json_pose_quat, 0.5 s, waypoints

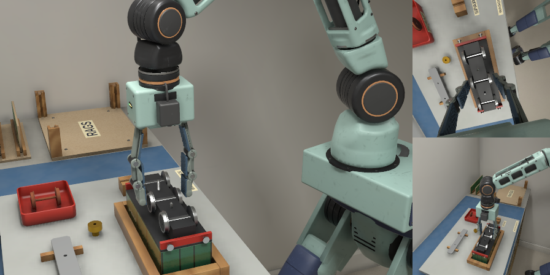R 490 -43 132, -1 0 -100, -97 26 1, 66. Base. Camera 938 696 568, -55 -75 -37, -81 59 0
{"arm": {"position": [0.490, -0.043, 0.132], "rotation": [0.003, 0.610, -0.792, -0.002], "gripper": 0.066}, "base": [0.000, 0.000, 0.000]}

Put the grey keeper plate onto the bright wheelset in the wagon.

{"arm": {"position": [0.498, -0.045, 0.168]}}
